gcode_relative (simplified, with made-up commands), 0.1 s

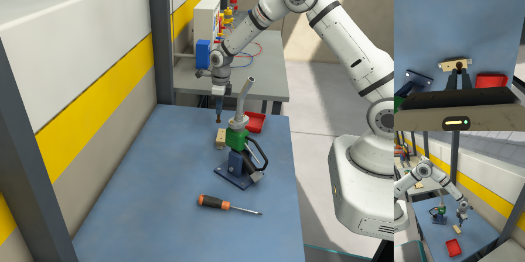R 579 -261 130, 0 0 -100, 1 -100 0, 10. Base. Camera 383 816 744, 22 -81 -55, -97 -26 0

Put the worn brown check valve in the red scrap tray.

G91 G1 X-17.2 Y-16.7 Z1.1 A0.0 B-0.1 C0.0 S7.4
